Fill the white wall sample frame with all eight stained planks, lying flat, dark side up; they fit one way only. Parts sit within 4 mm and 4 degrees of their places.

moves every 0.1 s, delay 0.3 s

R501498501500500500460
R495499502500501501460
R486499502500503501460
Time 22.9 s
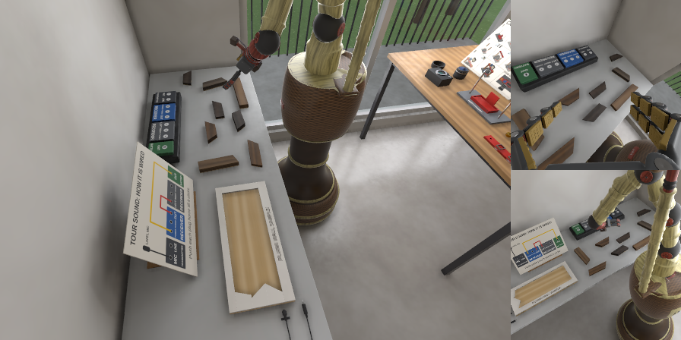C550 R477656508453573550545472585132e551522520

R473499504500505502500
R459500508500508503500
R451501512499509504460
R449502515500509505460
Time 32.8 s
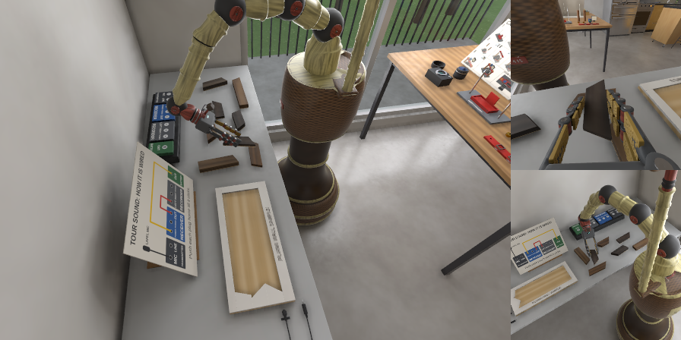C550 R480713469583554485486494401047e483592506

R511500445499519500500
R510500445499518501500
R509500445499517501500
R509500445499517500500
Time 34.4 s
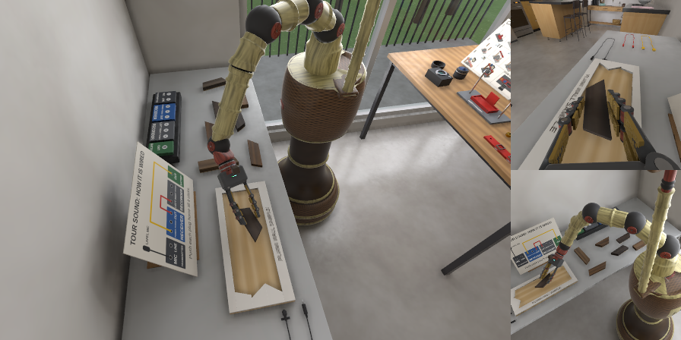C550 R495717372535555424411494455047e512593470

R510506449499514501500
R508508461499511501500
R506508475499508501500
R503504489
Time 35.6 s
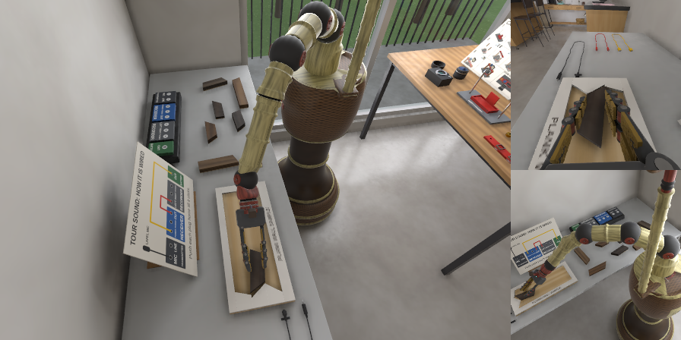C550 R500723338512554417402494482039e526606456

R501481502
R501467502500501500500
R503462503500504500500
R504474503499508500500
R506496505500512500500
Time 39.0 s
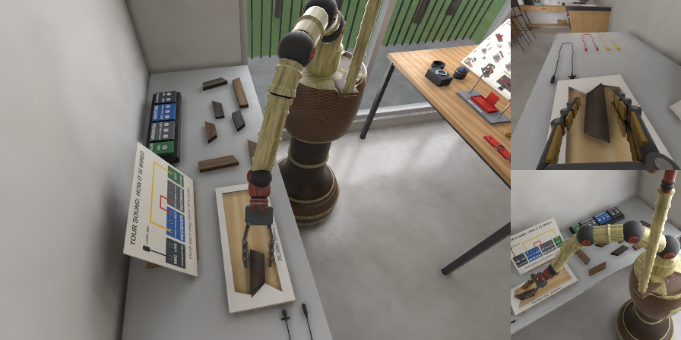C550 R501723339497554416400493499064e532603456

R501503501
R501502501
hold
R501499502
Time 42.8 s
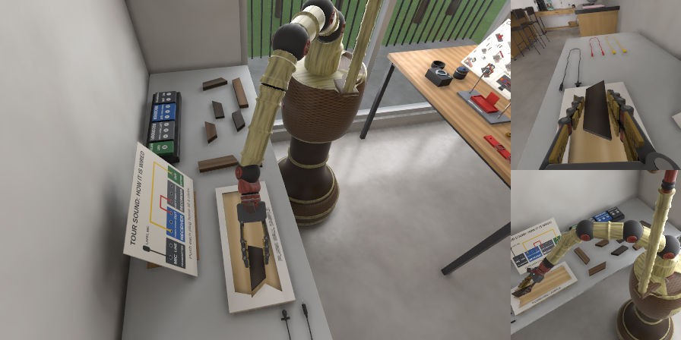C550 R500715337512555418401505489047e526599457

R502500502
R501497501500500500500
hold
hold
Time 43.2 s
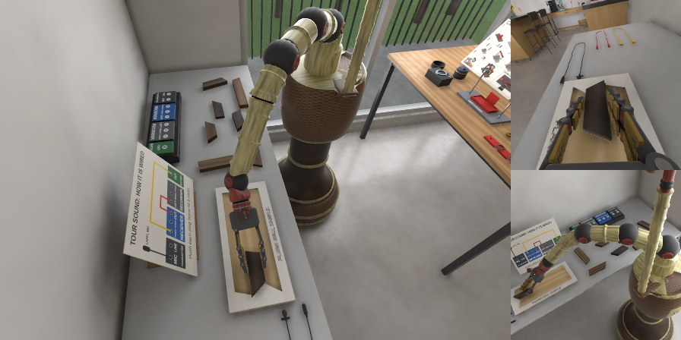C550 R498723337521555419402511482047e522609457

R501498502499500501500
R503498503497500509500
R504499504495500516500
R503500504496500512500
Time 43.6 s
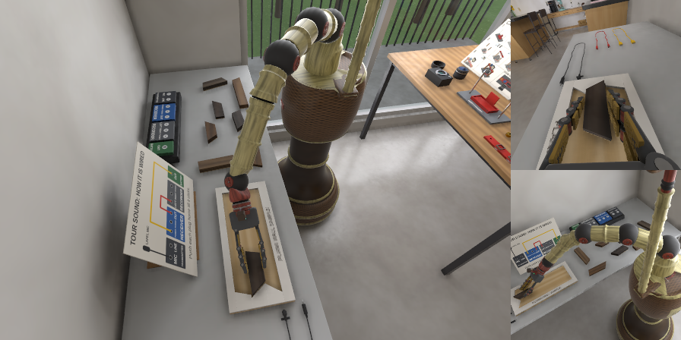C550 R498723337521555419402511482047e522609457

R501501503
R500502501
R500502501
R501501502
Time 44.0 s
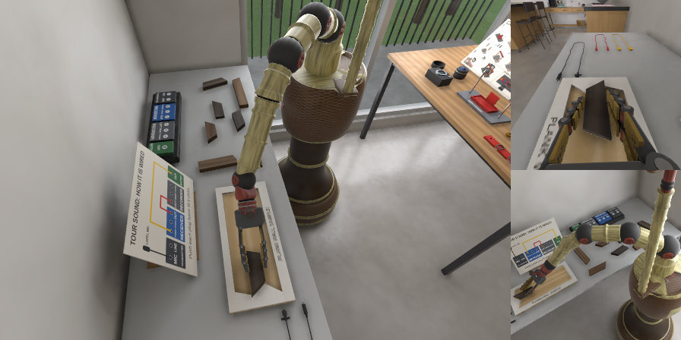C550 R499724338513553416402495482047e525608457

R502500502
R501500500
R501501498
R501502499
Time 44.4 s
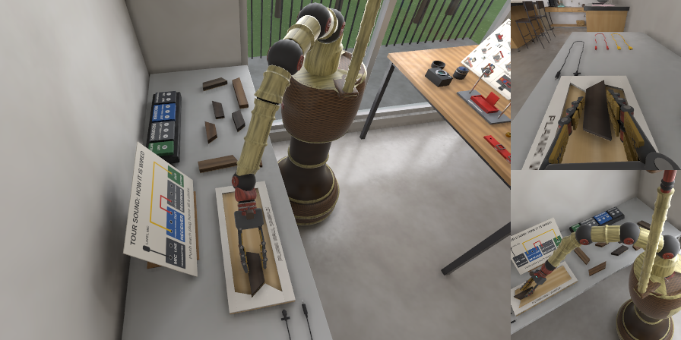C550 R499725338513553416402495482047e525609457

R501501500
hold
R501500502
hold
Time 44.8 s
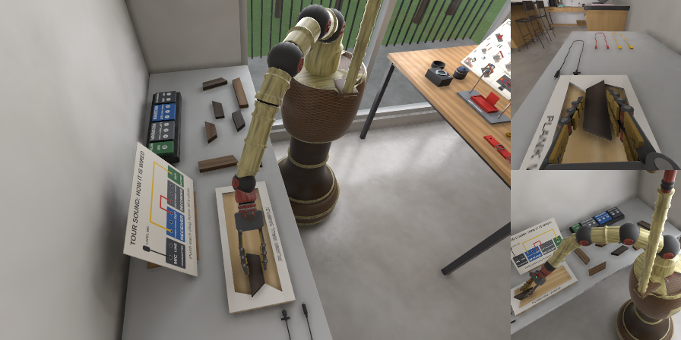C550 R499727337513553416402495482047e525611456

hold
R501498501
hold
hold
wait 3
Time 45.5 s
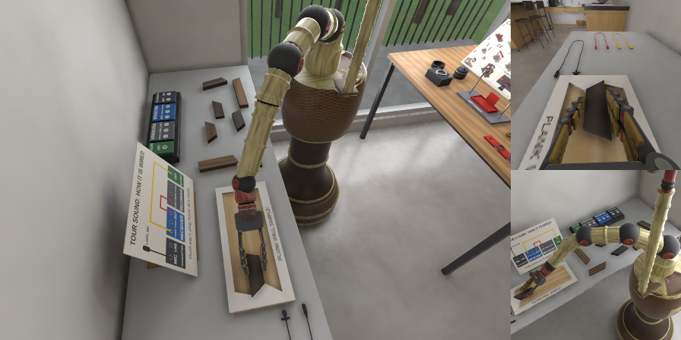C550 R499727337513553416402495482047e525611456

hold
hold
R501498502500500500510
R501499502500500500508
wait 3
R501497501
hold
hold
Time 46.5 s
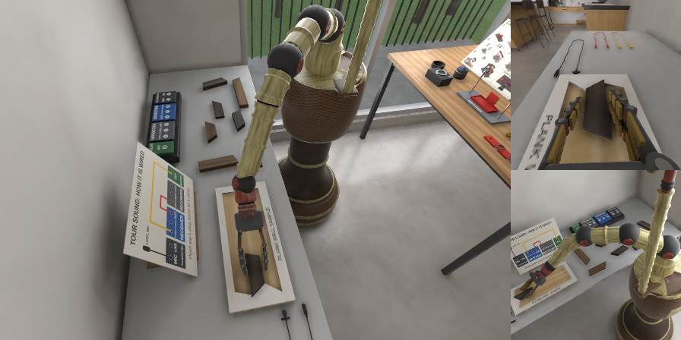C550 R499727337513553416402495482056e525612456

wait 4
R501495502500500500508
R501488503
R501480508
R501472522
R501468536501501501500
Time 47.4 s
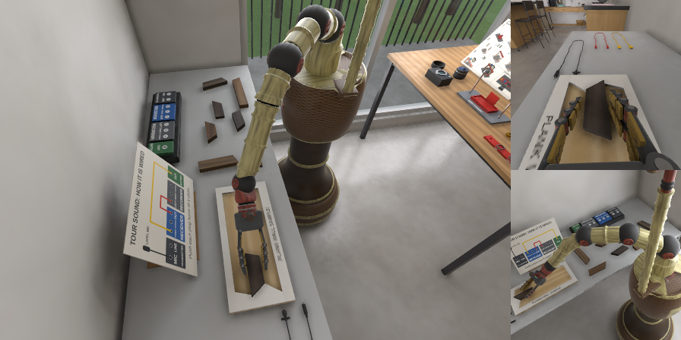C550 R498726337513553416402495482056e525611456

R501473545
R502482549501500500500
R502490551
R501492551501500500500
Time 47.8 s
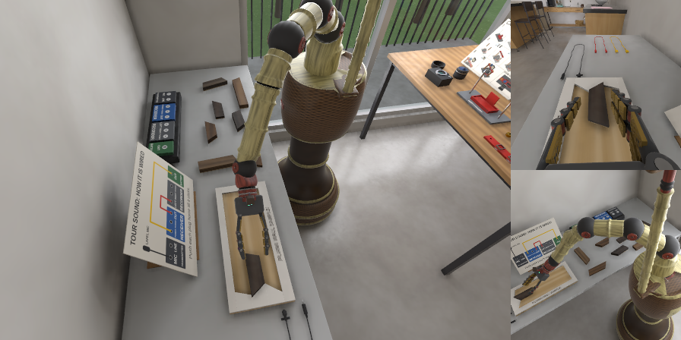C550 R498715348511554416402494484064e525597461

R501495553502500500500
R501495553
R501496553501500499500
R501498553
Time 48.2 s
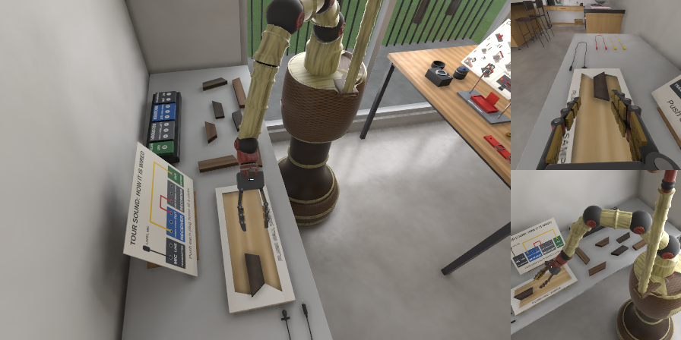C550 R499711370510555417401494484064e523584470

R501499553501500500500
R501499553502500500500
R501500553
R501500553501500500500
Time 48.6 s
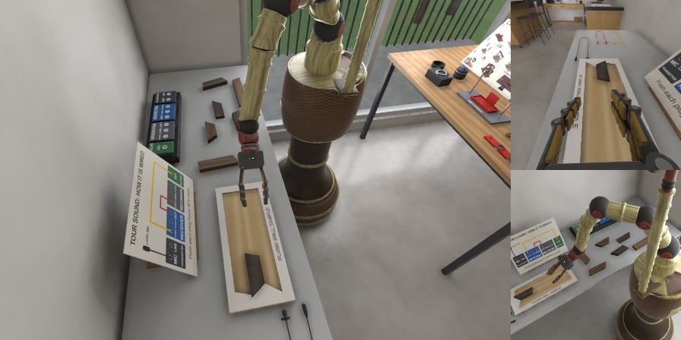C550 R499710396509556418401494485064e519574483

R501501553501500500500
R501501552501500500500
R501502553501500500500
R501502553501501500500
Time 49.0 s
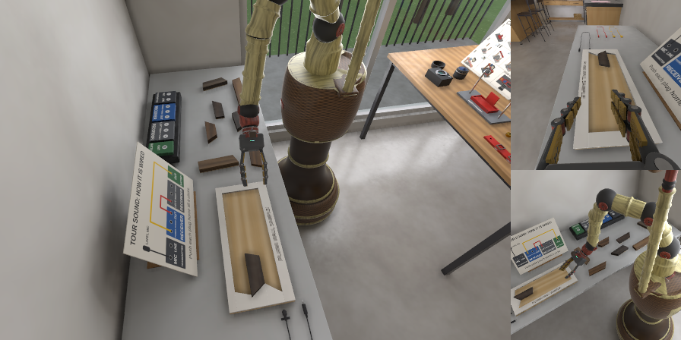C550 R499711416508558419401494486064e516571491

R501503553
R501503552502500500500
R501504553
R500505552501500500500
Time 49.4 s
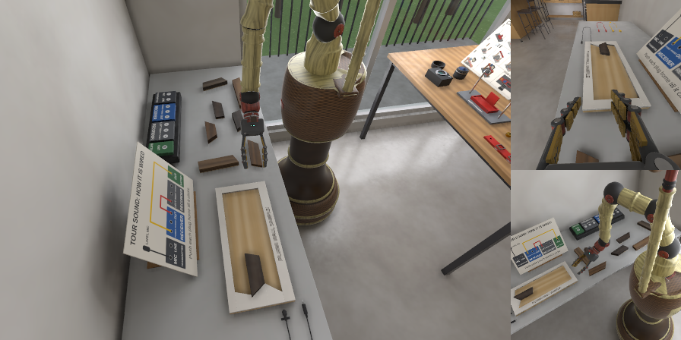C550 R500712439507559419401494487064e511569503

R501508552501501500500
R501510549
R501513538501500500500
R501514524
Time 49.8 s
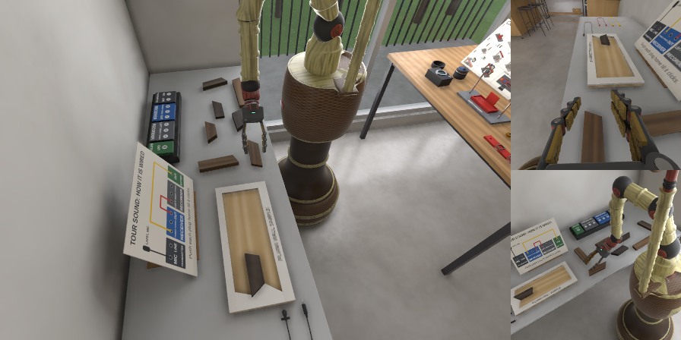C550 R500714461507560420401494487064e505569518

R501509511501500500500
hold
R501499501501500500500
hold
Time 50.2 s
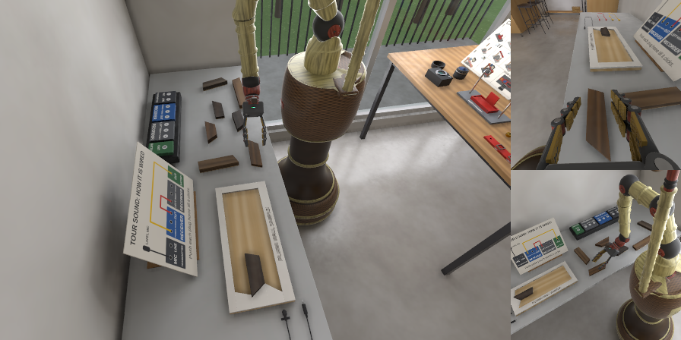C550 R500720475506561421401494488064e499574530

R500500502
R499505503
R498511503
R498515502
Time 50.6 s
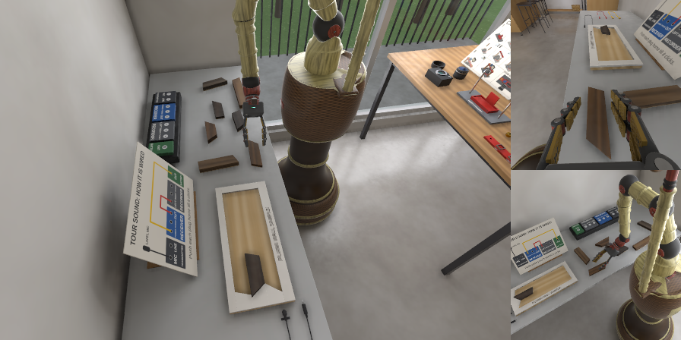C550 R500720475506561421401494488064e498574531

R499516501
R501514501
R502510501
R501505501
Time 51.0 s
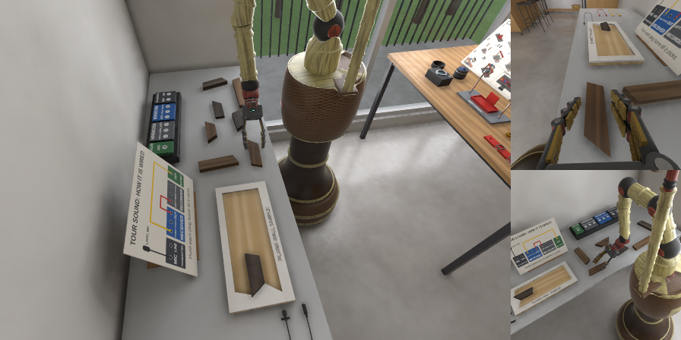C550 R499727476507561421401495487064e495581531

R501503501501500500475
Re491503497
R500500501500500500500
hold
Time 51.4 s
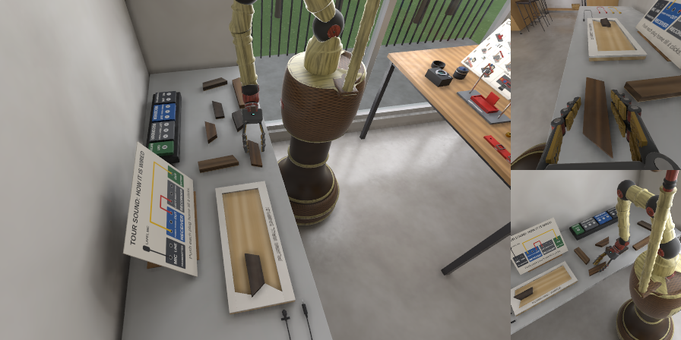C550 R499731476507562422401495487064e494584530

hold
hold
hold
hold
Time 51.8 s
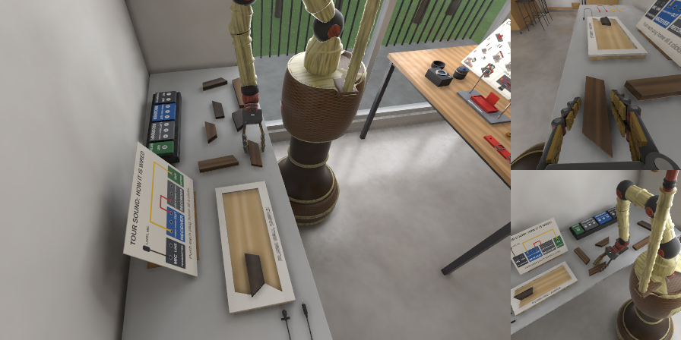C550 R499731476507562422401495487057e493585530

R501498501
hold
hold
hold
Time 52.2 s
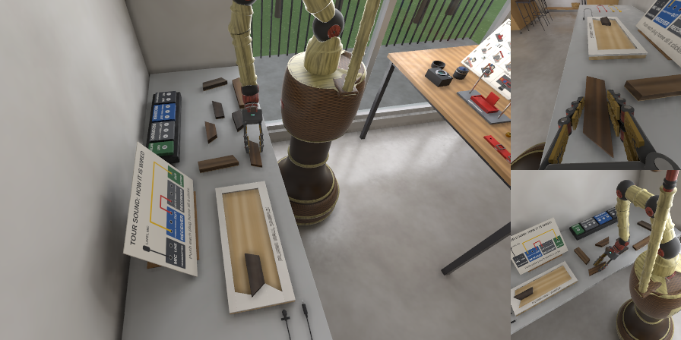C550 R499731476507562422401495487048e493585530

R501488500
R501477496
R500467485
R499463472
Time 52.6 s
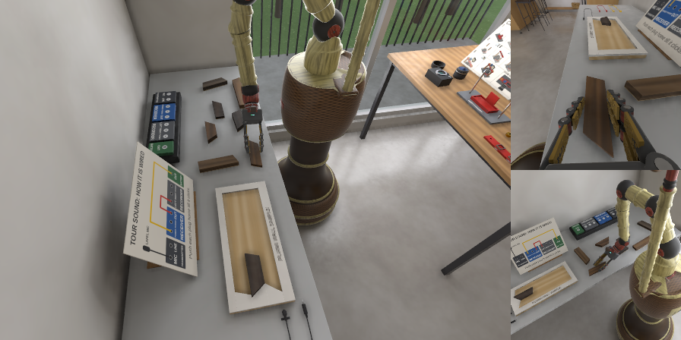C550 R499731476507562422401495487047e493585530

R498469459
R498478452499498500500
R497486449
R497490449
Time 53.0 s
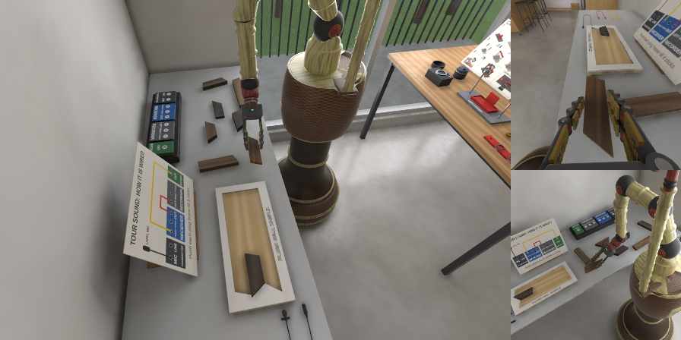C550 R498717467506562422401495488047e500572525

R498494449
R498495449499499500500
R498497448
R497499448
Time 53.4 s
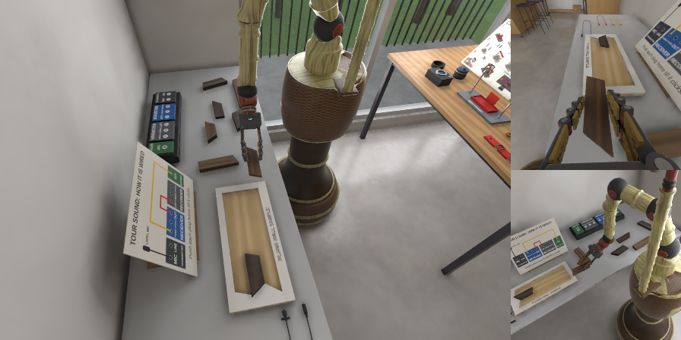C550 R497713444508562422401495486047e508567510

R497500448499500501500
R498501449
R498501449
R498502448499499500500
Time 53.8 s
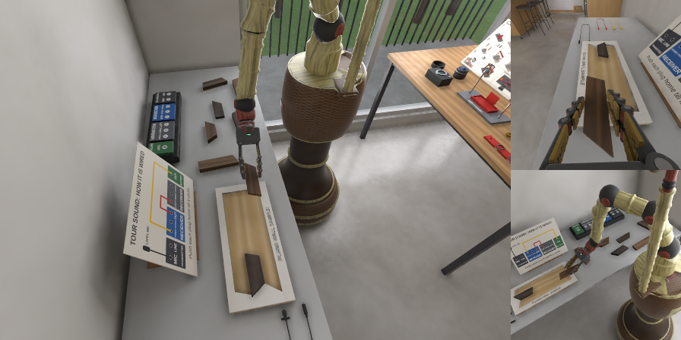C550 R496712420509562422401495485047e513569496

R497503448
R497504449
R497506449500500501500
R497508452
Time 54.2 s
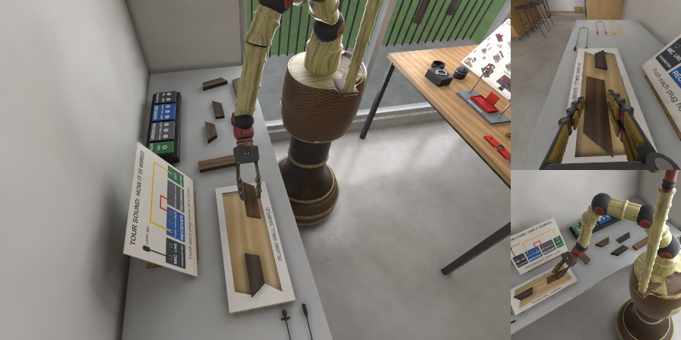C550 R494714393511561422402495483047e517577482

R498511464499500501500
R498512478
R498507491
hold
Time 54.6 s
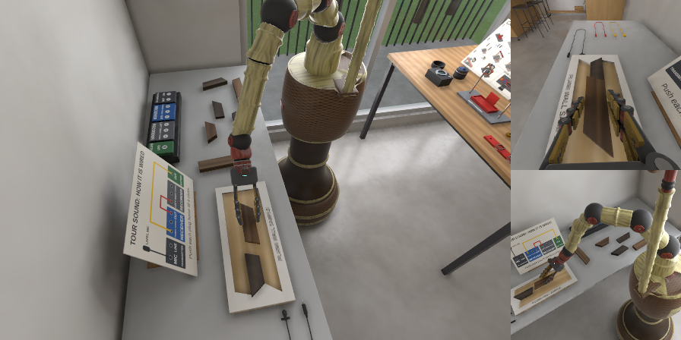C550 R493717374511562422402495482047e519584474

R500499503
hold
hold
hold
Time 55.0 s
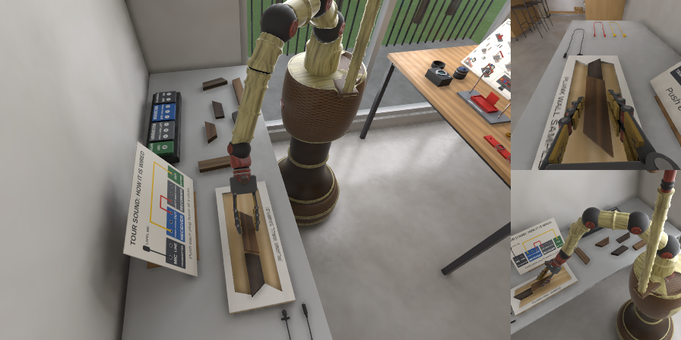C550 R493720370510561421402494483047e519589470

hold
hold
hold
R500499502
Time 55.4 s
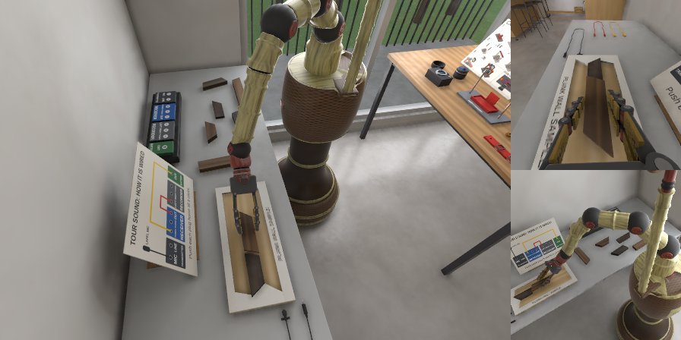C550 R493721370510561421402494483047e519590470

R500501502500499500500
R501503502
R501503501
R502503501
R502501501
R501501501
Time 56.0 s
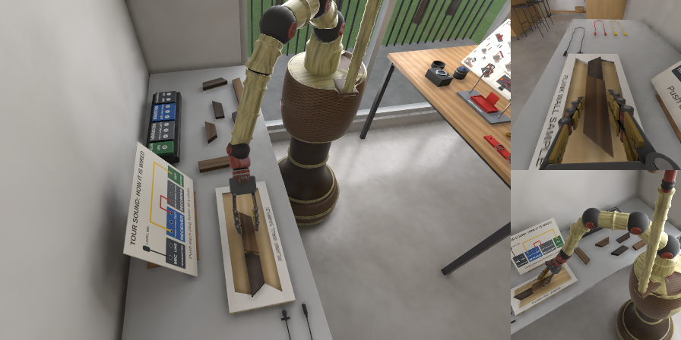C550 R492723370511561422402495482047e518591470

R501501501
R501501501
R501501501
R501500500
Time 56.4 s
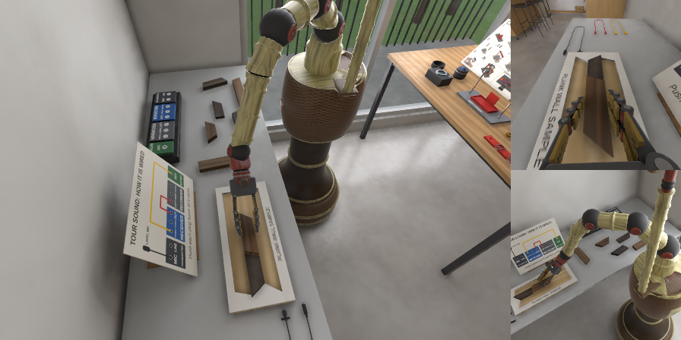C550 R493724370511561422402495482047e518593469

R501500500
R501501501
R501502502
R501501501
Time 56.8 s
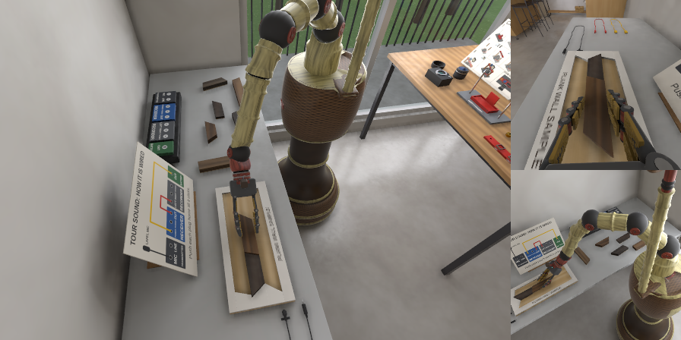C550 R493725370511561422402495482047e518594469

R501501501
hold
R501500502
hold
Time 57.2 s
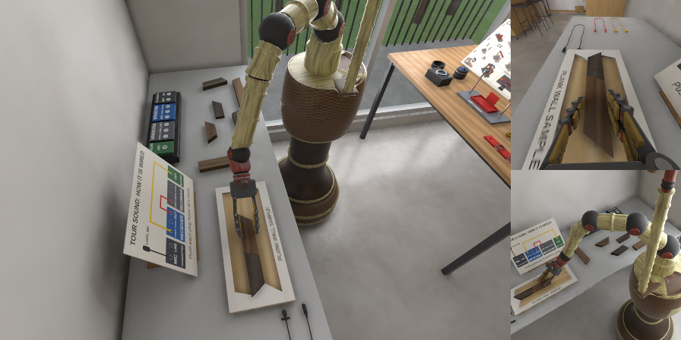C550 R493727370511561422402495482047e518595469

Re498503494
hold
hold
hold
R501498501
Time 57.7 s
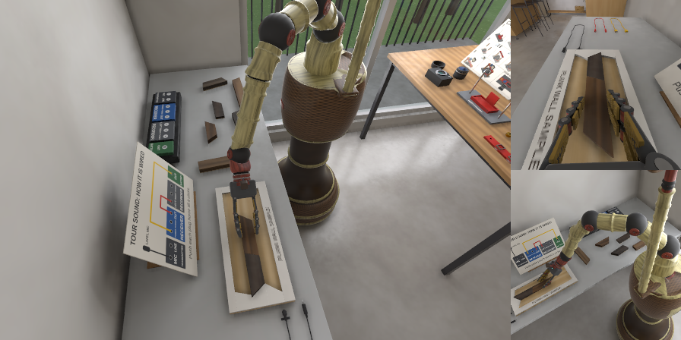C550 R493727370511561422402495482047e518595468

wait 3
R501498501500500500510
R501499502500500500508
hold
hold
R501499501
hold
hold
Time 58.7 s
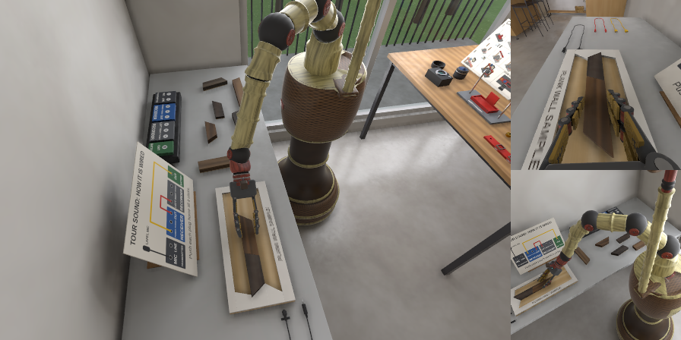C550 R493727370511561422402495482051e517595468

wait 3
R501497501
hold
R501494502500500501508
R501487504500499501500
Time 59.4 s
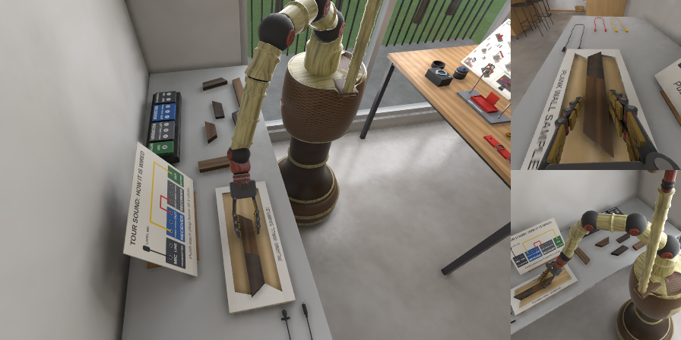C550 R493727370511561422402495482056e518595468

R499479511500495500500
R496473524500488500500
R493474534500483500500
R492480538500481499500
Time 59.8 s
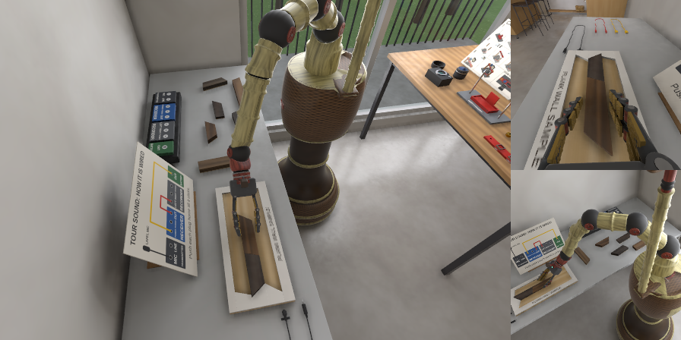C550 R492723371513561422402494479061e517591470

R493487539500481499500
R493491539500480499500
R493492539500480500500
R493493539501480500500
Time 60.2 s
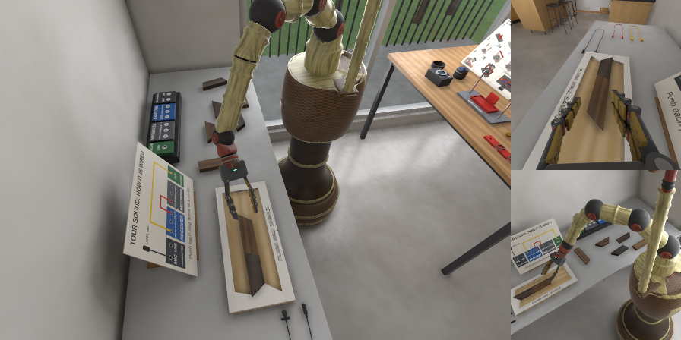C550 R490715385530561427410494457064e510585477

R494494539502481501500
R493495539504481503500
R493496537505482505500
R493497535505483507500
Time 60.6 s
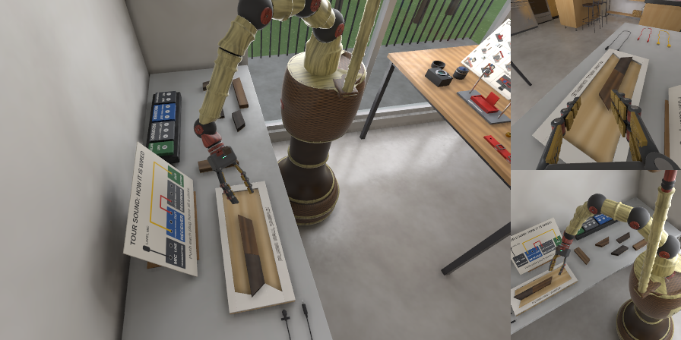C550 R486712403551562441428494431064e500585485

R493497534505483509500
R493497533506483510500
R494498532506484511500
R494499531505485512500
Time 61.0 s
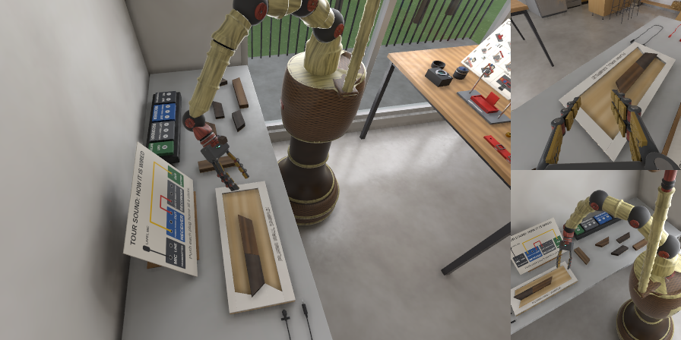C550 R483711416557570457445493417064e498584488

R493498531504485512500
R493498531503484512500
R493499532502484511500
R493499533502483511500
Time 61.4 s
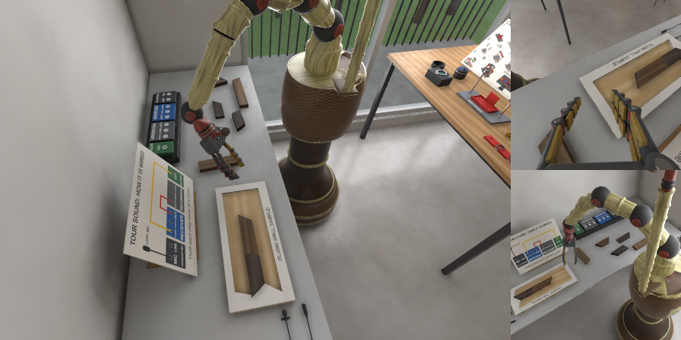C550 R480711430552581475467492406064e500578490

R493499534502483510500
R492498534501483509500
R492498536500482507500
R492499538500481506500
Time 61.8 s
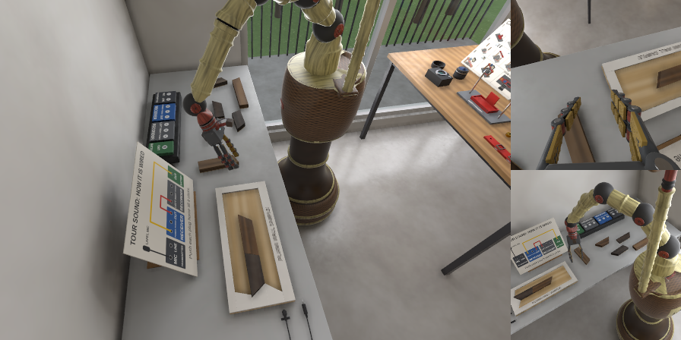C550 R477711445542590490495491401064e503569494

R491499538499481505500
R492499538499481504500
R491499538500481503500
R492500539501481501500
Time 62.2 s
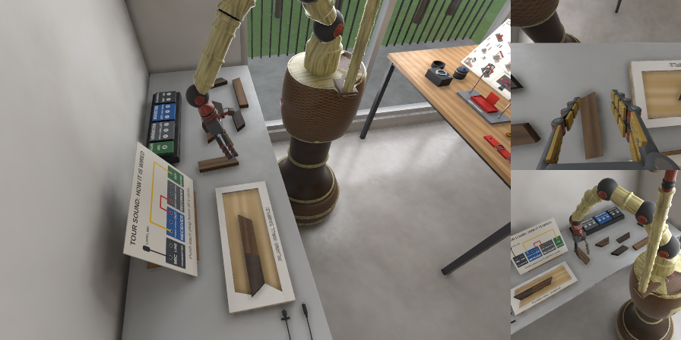C550 R473711459535594498519491402064e504566498

R491500538501481500500
R492500539501481500500
R492500539502481499500
R493499539503481498500
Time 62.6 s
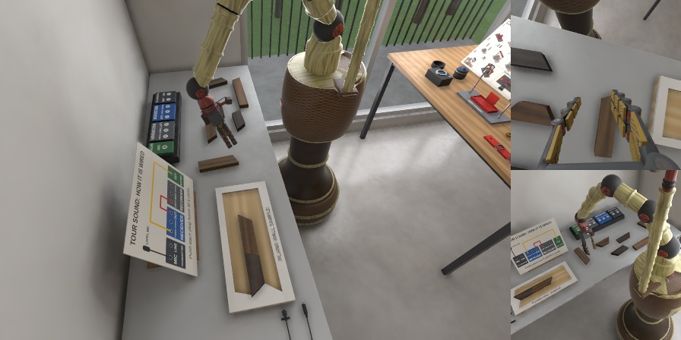C550 R469712475532595507546490412064e503563504

R492500538503481497500
R492500537504481497500
R492500537506482496500
R493500535508483496500
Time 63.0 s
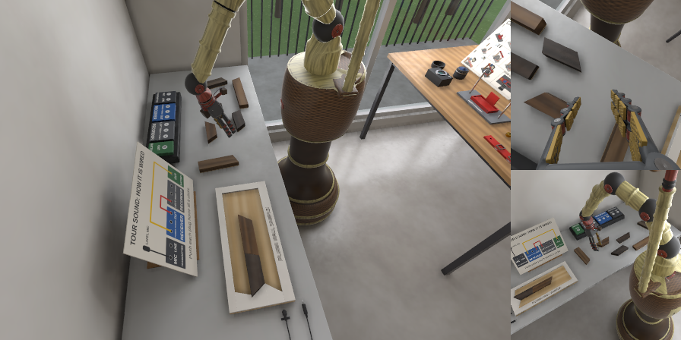C550 R465712493531593519571490431064e500563509

R494501532510484496500
R495500529512486495500
R495500528513487495500
R494500527514487495500
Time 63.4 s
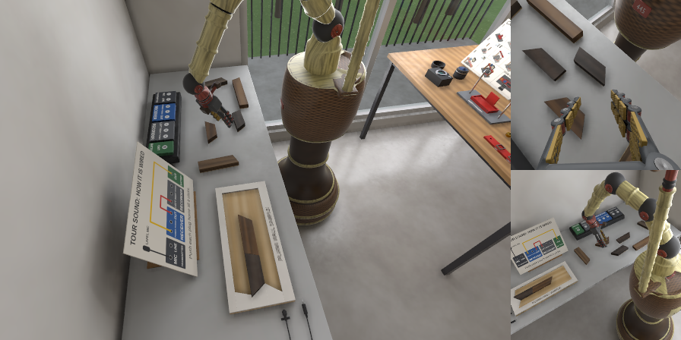C550 R462713506530589533585491448064e497565511

R494500528514486496500
R494500528514486497500
R494500530513486498500
R493501532512485499500
